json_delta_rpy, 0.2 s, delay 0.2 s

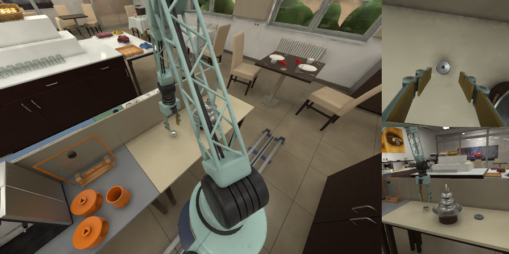R 618 -203 881, -1 -1 -100, 0 -100 1, 80. Camera 37 157 1634, 48 -45 -76, -69 -73 0

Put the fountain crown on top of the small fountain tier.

{"arm": {"position": {"x": 0.5, "y": 0.2, "z": -5.5}}}
